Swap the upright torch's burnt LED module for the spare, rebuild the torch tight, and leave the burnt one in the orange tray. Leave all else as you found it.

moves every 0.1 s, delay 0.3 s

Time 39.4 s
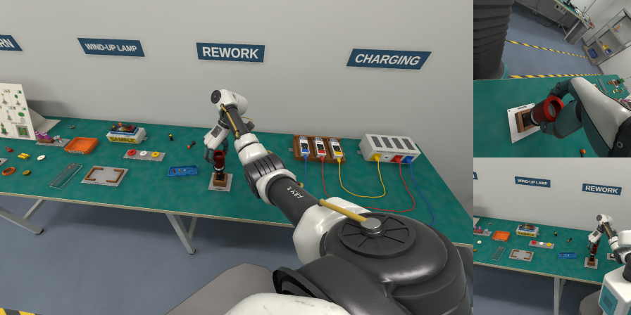C548 R481645383500600500422500437043t515515624i525574625m506573625r490543556l478542551e517599325 E466547

R500486498500504500500t503522495i498488497
R499485498500508500500
R499482498500512500500
R500481498500513500500
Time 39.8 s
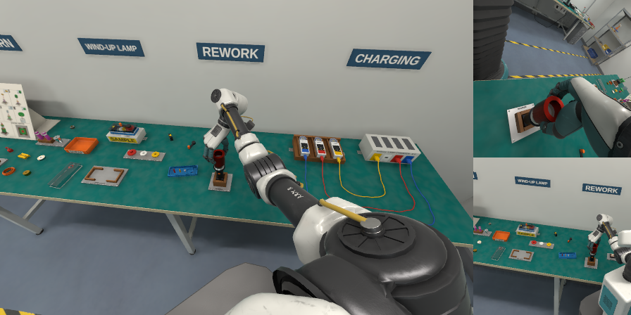C548 R481643383500600500422500437043t515515624i525574625m506573625r490543556l478542551e518599325 E466547

R500483499500511500500
R500488499500508500500
R499493499
Rt500523496
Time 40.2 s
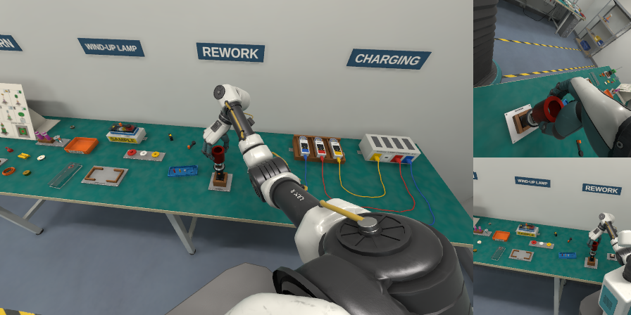C548 R481637383500600500414500448043t516514624i524573625m506572625r490543556l478542551e521602324 E466547

hold
hold
R495498496500502500500
R489498494500505500500
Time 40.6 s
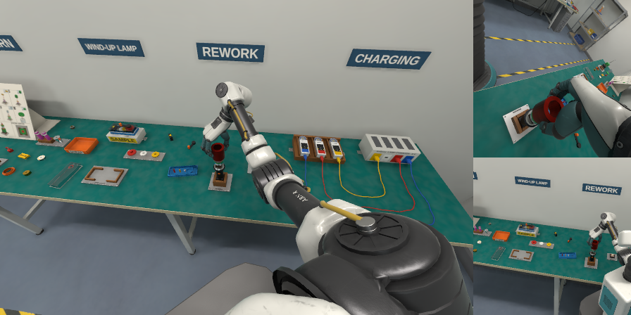C548 R481635383500600500411500455043t516514624i524573625m506572625r490543556l478542551e523603324 E466547

R479499490500511500500
R472501487501516500500
R468506486501519500500
R470511487500521500500
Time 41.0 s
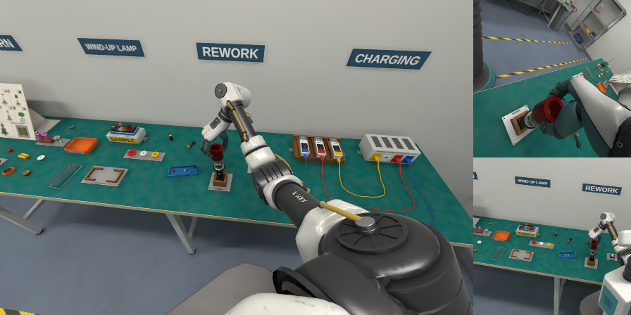C548 R479635382500600500410500457043t515514624i524573625m506572625r490543556l478542551e522604323 E466547

R474516489500522500500
R478521491500522500500
R480526491501521500500
R482530491501521500500
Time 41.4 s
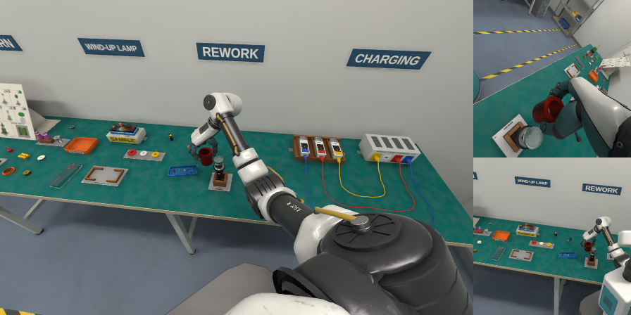C548 R468637378500600500402500480043t515514624i524573625m506572625r490543556l478542551e518611316 E466547

R483533491501521500500
R485537492500522500500
R486541492500522500500
R487544492501521500500
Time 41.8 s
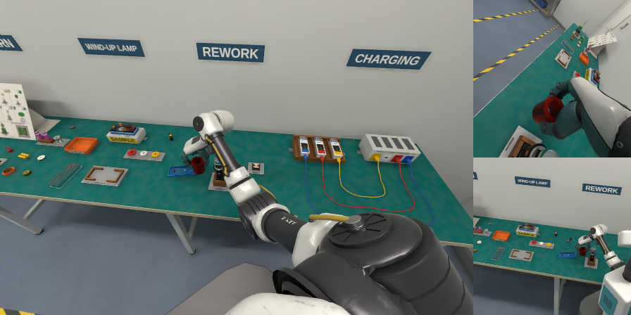C548 R460647375500600500400500508043t515514624i524573625m506572625r490543556l478542551e513618306 E466547

R489545492501519500500
R491543492501517500500
R494534494501512500500
R496524496501507500500
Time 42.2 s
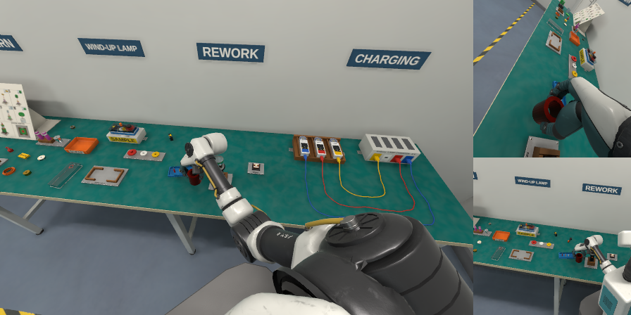C547 R454663373500600499407500537043t515514624i524573625m506572625r490543556l478542551e509623295 E466547

R499516498
R500510499t501518498i498492499m500492498
R500504499t500506500i499497500m500497500
Rt500499500i500501500m500501500
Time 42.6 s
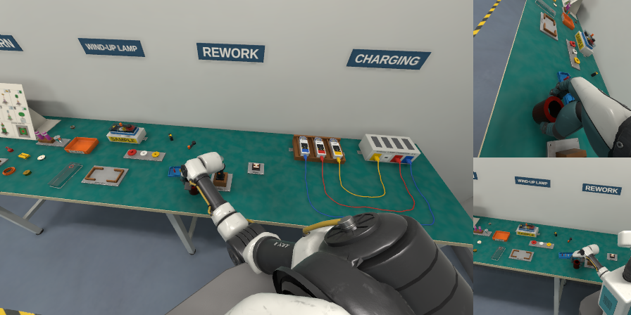C547 R452678371500600500415500552043t515514624i524573625m506572625r490543556l478542551e507625289 E466547

Rt500497500i500503500m500503500
Rt500495500i500505500m500505500
Rt500488500i500515500m500517500r500499502l500499502
Rt500493500i500512500m500513500r500498506l500498505
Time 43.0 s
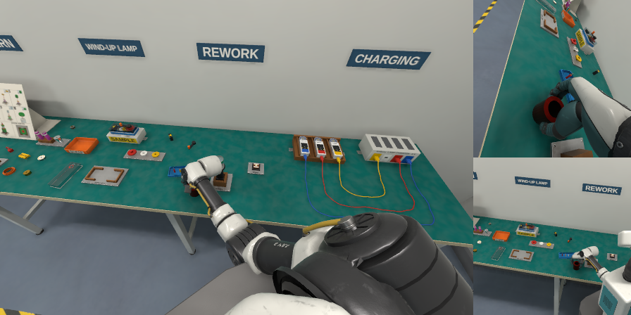C547 R452681371500600500415500553046t515513624i524574626m506573626r490543556l478542551e507625289 E466547

Rt500498500r500498506l500499504
Rr500500502
Rr500500502l501500502
Rr500500502
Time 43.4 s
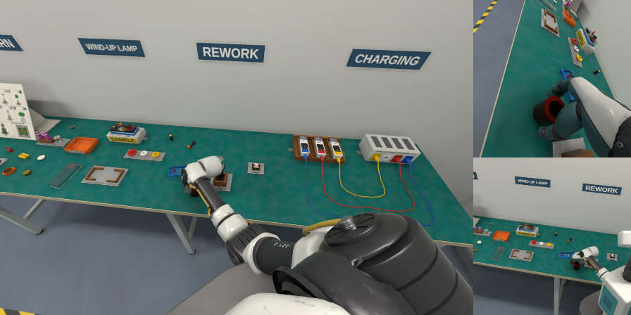C547 R452681371500600500415500553069t515503625i524587626m506588626r490541559l478540554e507625289 E466547

hold
Rr500500502l500500502
Rr500500502
R500495499r500500502
R500490499
R500485499l501499501
R500481499
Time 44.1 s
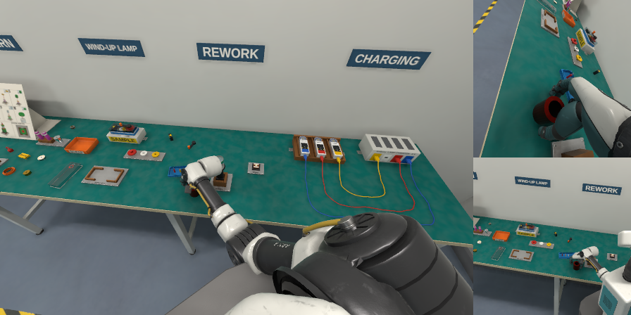C547 R452681371500600500415500553068t515505625i524588625m506589626r490541565l478540559e507625289 E466547

R502477500499502501500
R505472501497506502500
R511466503493511504500
R516461506491517507500
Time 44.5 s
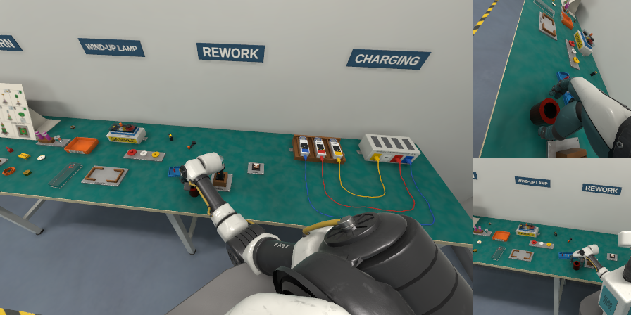C547 R452676371500600500415500553068t515505625i524588625m506589626r490541566l479539560e507625289 E466547

R521459508489520509500
R523462508489522511500
R524466508489522512500
R525470507490523513500
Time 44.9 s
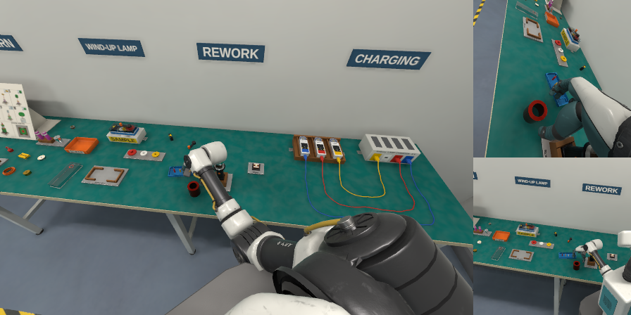C547 R456663373492599492426500567068t515505625i524588625m506589626r490541566l479539560e510625290 E466547

R525474507491522514500
R526478506492522514500
R526482507493522515500
R527485506495522515500
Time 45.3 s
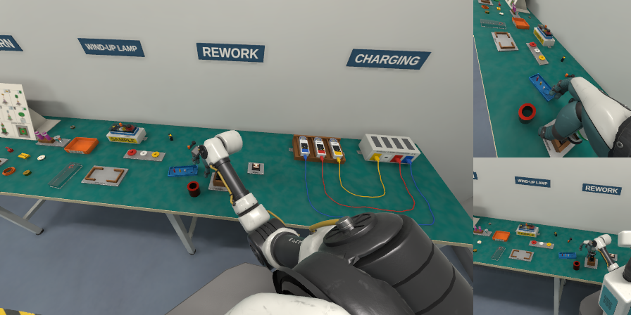C547 R465650376472595484449500586068t515505625i524588625m506589626r490541566l479539560e520627293 E466547

R528488506496522516500
R529490506497522516500
R528492506498522516500
R527494506499521515500
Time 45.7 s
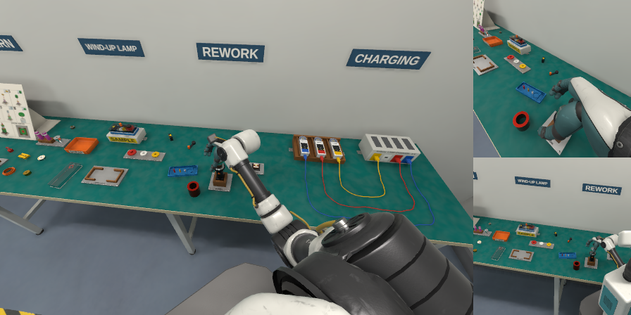C547 R474643379450585488476500597068t515505625i524588625m506589626r490541566l479539560e535628292 E466547

R522496505500517513500
R516496504500511509500
R509497502500506505500
R503498500500503502500
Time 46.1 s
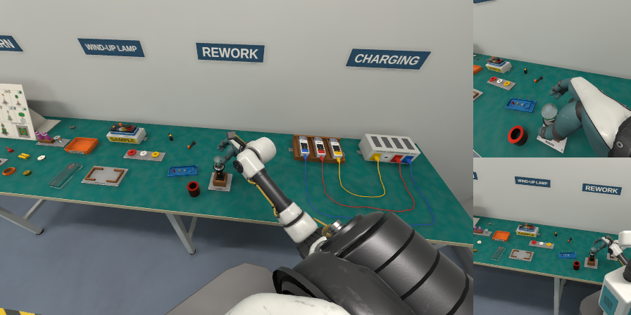C547 R485640382431573503504500600068t515505625i524588625m506589626r490541566l479539560e551628287 E466547

hold
hold
hold
hold
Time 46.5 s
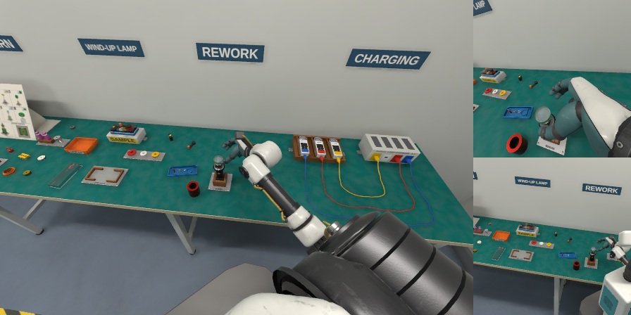C547 R488640383427568509512500599068t515505625i524588625m506589626r490541566l479539560e557627285 E466547

hold
R500500500
R499500501
hold
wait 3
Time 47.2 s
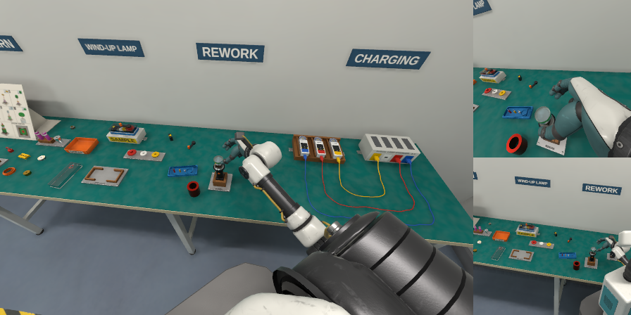C547 R488640383427568509512500599068t515505625i524588625m506589626r490541566l479539560e557627285 E466547

Rt500498500i499503500m500494498
Rt500493500i496508500m499479490
Rt500487499i494513499m499460470
Rt500486498i493513498m500464456
Rt500490498m501480462
Rt500495499m501495480
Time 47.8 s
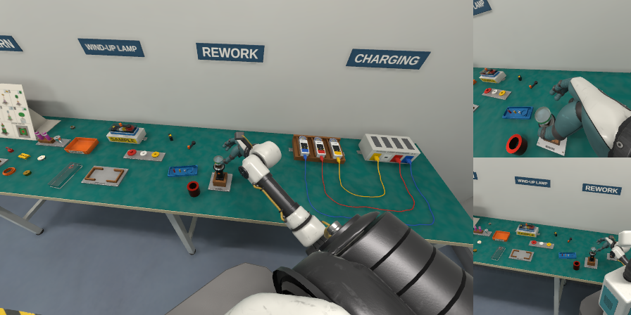C547 R488640384427568509512500599068t515502625i522592626m506579622r490541566l479539560e556627285 E466547

Ri499501500
hold
hold
hold
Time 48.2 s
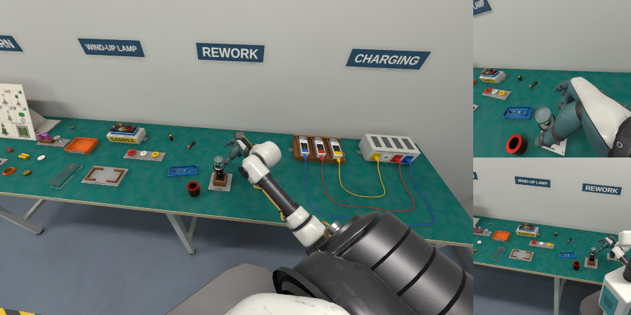C547 R488640384427568509512500599071t515489623i516605624m506544576r490541566l479539560e556627285 E466547

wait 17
R499500499t500515502i500491502
R498502499t500518502i500489502
R496505500t500515501i500487501
R493507500t500511500i500489500
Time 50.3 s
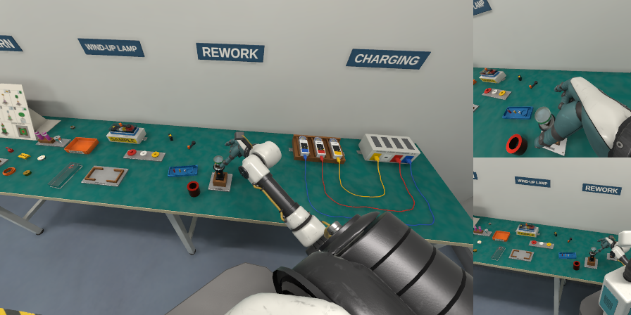C547 R488640384427568509512500599072t515488623i515605624m506543575r490541566l479539560e556627285 E466547

R492509500t500505500i500490500
R492510499t500506500i500491500
R493509500t500504500i500499500m500500499
R494507500t500509499i500496500m500500497r500500498l500500498
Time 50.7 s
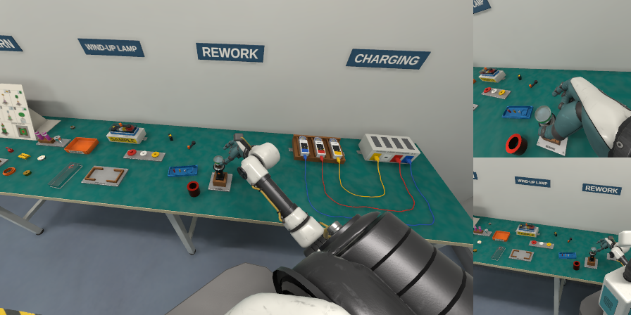C547 R487642384427568509512500599047t515505625i515591626m506543575r490541566l479539560e554628284 E466547

R495506500t500499500i500499500m500500499r500499500l500501500
R495506499t500503500i500493499r500500499l500500499
R495506499t500498500i500499499m500500502r500500501l500500501
R496505500t500504500i500495500m500500501
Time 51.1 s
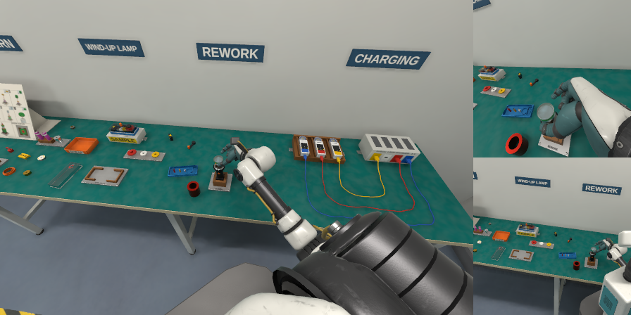C547 R484646384427568509512500599034t515514624i515583626m506543574r490541566l479539559e550629283 E466547

R496504500t500504500i500495500
R497503500
Rt500504500i500495500
R499499499t500504500i500496500
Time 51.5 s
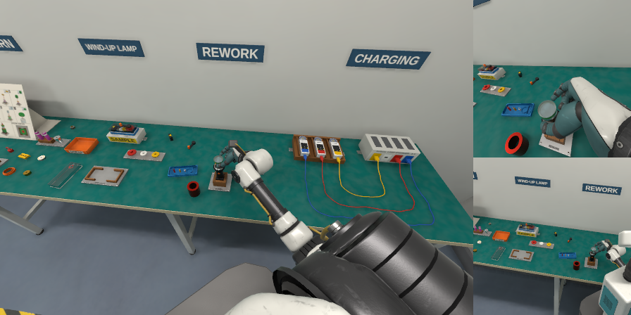C547 R483649384427568509512500599031t515515624i515578625m506543574r490540566l479539559e548630283 E466547

R499498499t500504500i500496500
Rt500502500i500498500
Rt501506499i501494499m500500498r500500499l500500499
R499498499t501510498i501489498m500500497r500500497l501500497
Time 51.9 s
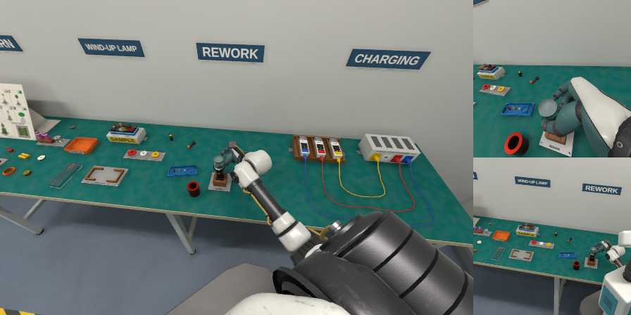C547 R482650384427568509512500599023t515519625i515572625m506543574r490540566l479539560e547630282 E466547

R499494499t501511498m500500497
R499490499t501512498i501488498m500500497r500500497l501501497
R500486499m500500497r500500497
R500486499i501488497m500500497r500500497l500500498
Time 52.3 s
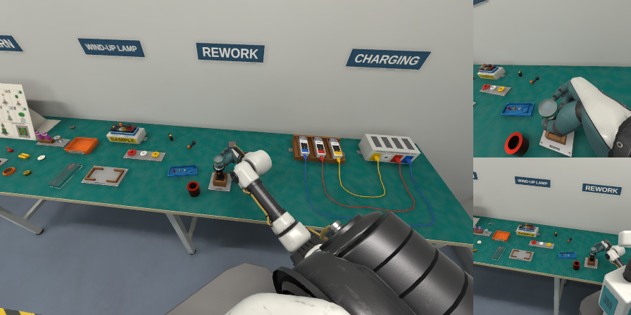C547 R482650384427568509512500599021t515521624i515571625m506543572r490540564l479539558e547630282 E466547

R499489499m500500497r500500497l500500498
hold
R499498499m500500497r500501497l500501498
hold
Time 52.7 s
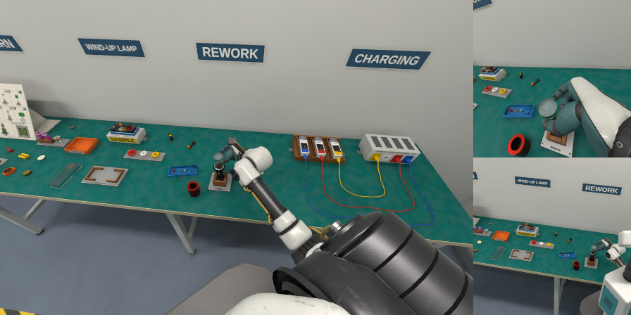C547 R482646384427568509512500599021t515521624i515571625m506543568r490540560l479540555e548630283 E466547

hold
R505499498m500501498r500501499l500501498
R512499496
R524502493
R534507492m500501499r499501499
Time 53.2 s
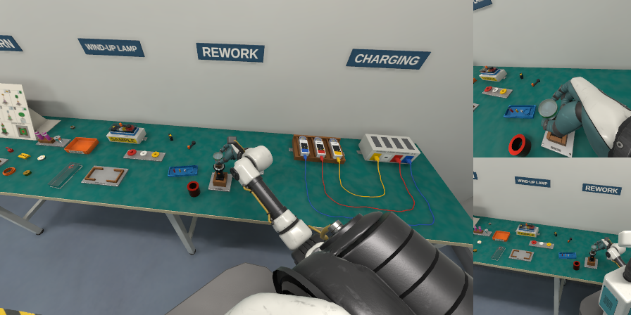C547 R482645384427568509512500599021t515521624i515571625m506544565r490541557l478541552e548630283 E466547

R538519491
R535528492
R528538492500499500500
R523542493
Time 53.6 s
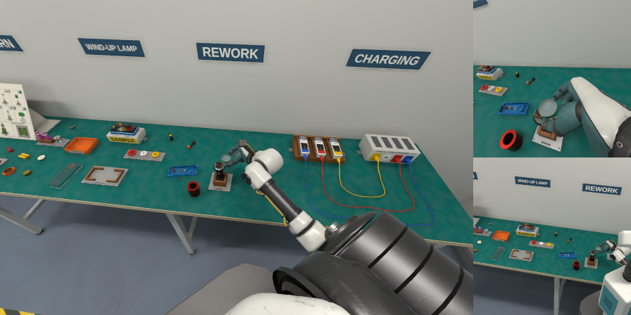C547 R492647382427568509512500599022t515521624i515571625m506545563r490542556l478542551e559628282 E466547

R518545493
R516545492500501500500
R513543492
R511539493500501499500
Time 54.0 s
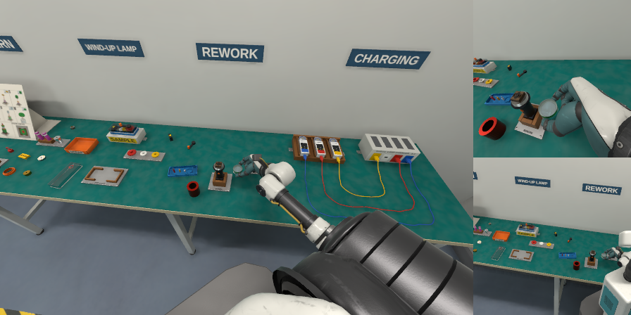C547 R503662379427568508511500599022t515521624i515571625m506545562r490542556l478542551e569624278 E466547

R507529496
R502519497
R500511499
R499507499t500509498i501491498r500501500
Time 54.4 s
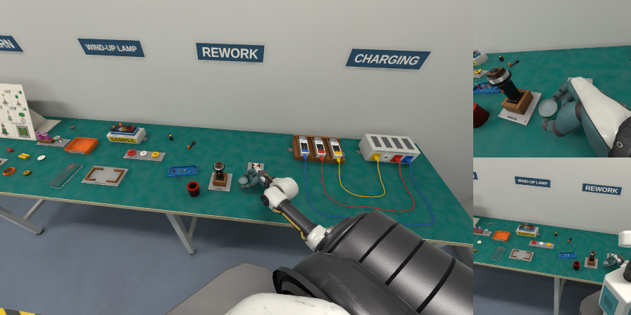C547 R508679377427568509512500599022t515521624i515571625m506545562r490542556l478542551e567626275 E466547

R499503500t500503500i500497500r500501500
Rt500499500i500501500r500499500
Rt500497500i500503500r500499500
Rt500495500i500505500
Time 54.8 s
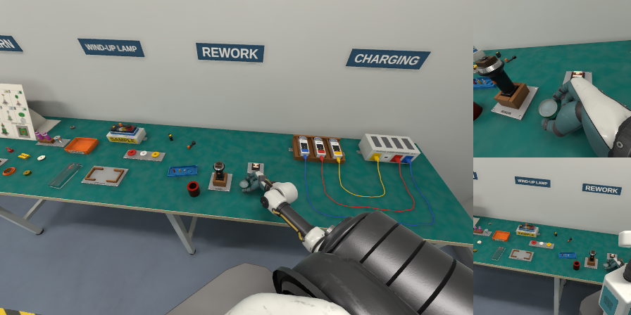C547 R509684376428568509512500599022t515521624i515571625m506545562r490543556l478542551e565627274 E466547

Rt500492500i500510500m500499505r500499504l500499504
Rt500494500i500507500m500498507l500499503
Rt500497500m500498507r500499507l501498506
Rm500500506l500499503
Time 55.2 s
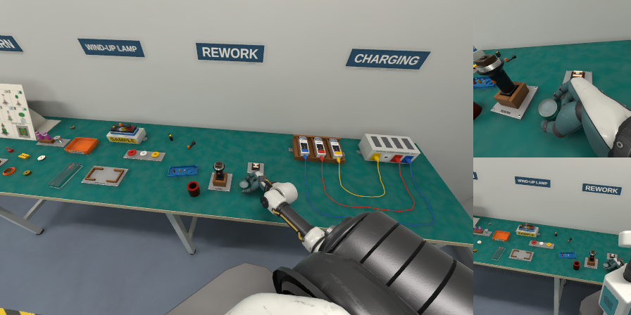C547 R509684376428568509512500599027t515517625i515574625m506545562r490542556l478542551e565627275 E466547

Rm500500505r500500504l500500503
Rr500500502l500500502
Rr500500502
Rl501500501
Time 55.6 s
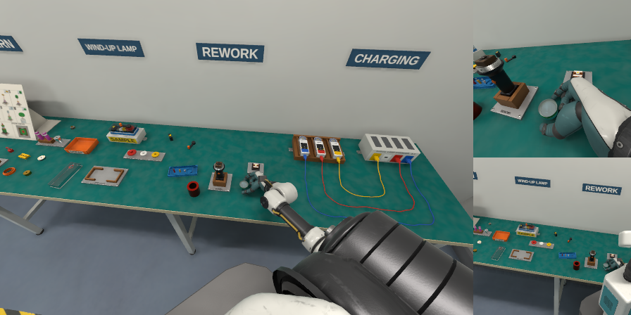C547 R509684376428568509512500599035t515512625i515581625m506543572r490540564l478539557e565627274 E466547

Rl501500501
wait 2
R502494499
R504490499
R506485499
R504481499
R497472501
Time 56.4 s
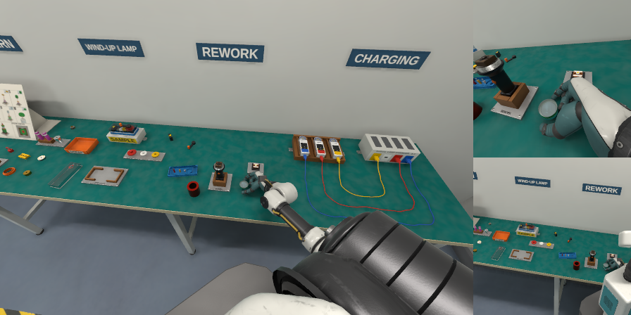C547 R509684376428568509512500599035t515512625i515581625m506543574r490540566l479539559e565627274 E466547

R489463503501499500500
R480456506
R473454507
R467454509501500500500
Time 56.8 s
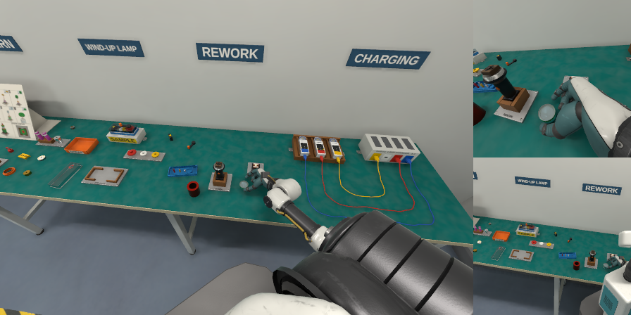C547 R510677376428568509512500599035t515512625i515581625m506543574r490540566l479539559e570625274 E466547

R465456510
R465461510501500500500
R468467510501501500500
R475476508
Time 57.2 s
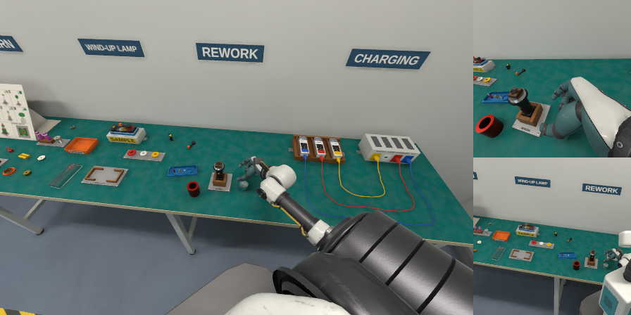C547 R501660379428568509512499599035t515512625i515581625m506543574r490540566l479539559e568625277 E466547

R483484505
R492492502
hold
hold
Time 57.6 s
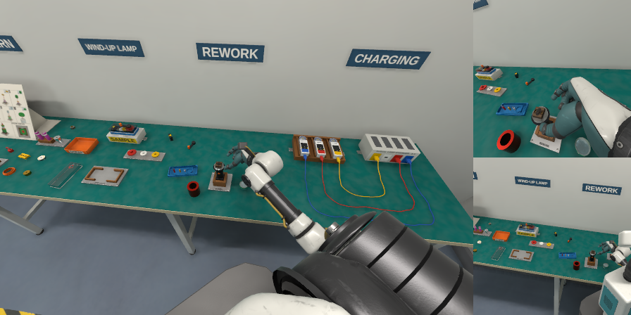C547 R491648382428568511513498599035t515512625i515581625m506543574r490540566l479539559e557628281 E466547

hold
R497503499501499500500t500505500i500495500
R494507500
R491513500500499500500i500495500
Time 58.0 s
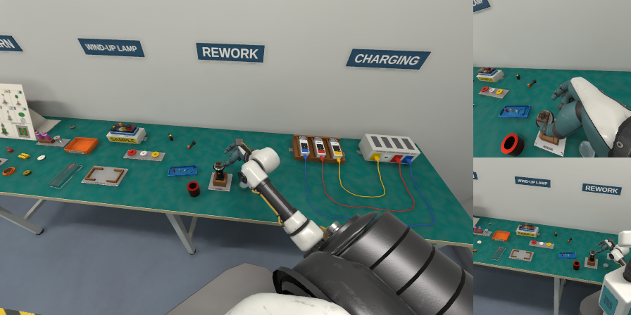C547 R488645384428568511513498599035t515512625i515581625m506543574r490540566l479539559e555629282 E466547

R489516500500499500500t500504500i500495500
R489516500t500504500
R490512500t500502500
R493509500t501506499i501493499m500500499r500500499l500500499
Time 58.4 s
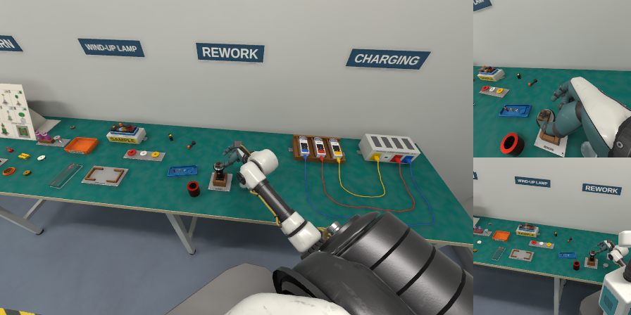C547 R486648384428568510512497599028t515516625i515576625m506543574r490540566l479539559e552629282 E466547

R494508500t500505500i500495500m500501500r500499500l500500501
Rt500505500i500496500m500500501
R498501499t500504500i500497500m500500501l500500501
Rt500499500i500496500
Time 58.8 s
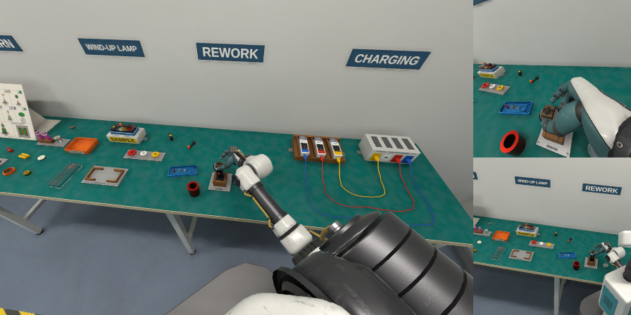C547 R483654384427568510511497599022t515520624i515571625m506543574r490540566l479539559e547631281 E466547

Ri500496500r500501500
Ri500498500
Rt500506499i501496499m500500499r500501499l500500499
R499497499t500512498i501492498m500500497r500500497l500500497
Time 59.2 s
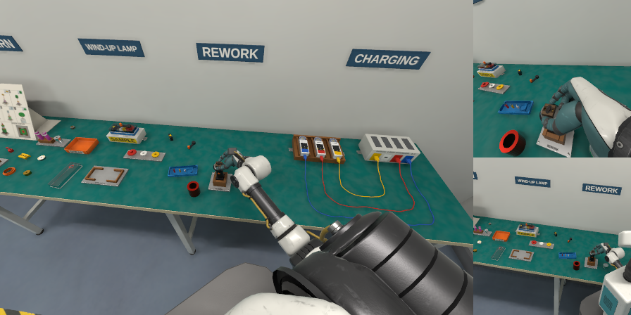C547 R482655384427568510511497599016t516524625i515567625m506543574r490540566l479539560e546631281 E466547

R499494499t500515497i501488497l501500497
R499490499m500500497r500500497
R499485500t500507498i501492497m500500497r500500497l501501498
R499478499t501505499i501495498m500500497r500500497l501500498
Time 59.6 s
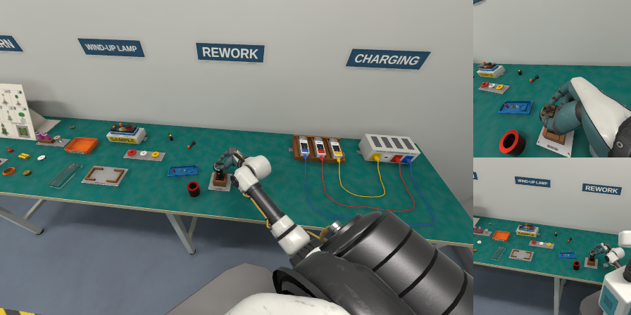C547 R482655384428568510511497599013t516526624i516566625m506543572r490540564l478539558e546631281 E466547

R499474499t501503499i501497499m500500497r500500497l500500498
R500475499m500500497l500500498
R500481500r500501498
R499489500t500505499m500501499l500501499
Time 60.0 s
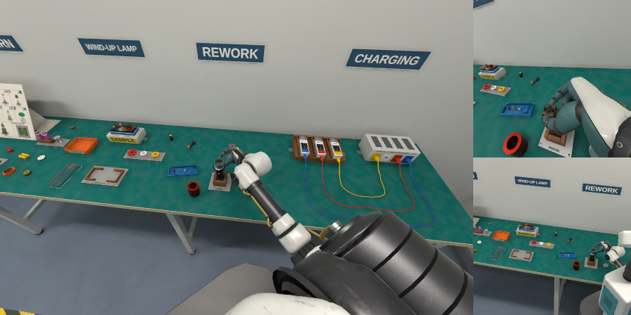C547 R482651384427568510511497599011t515527624i515564625m507543569r490540561l479540555e547631282 E466547

hold
hold
hold
hold
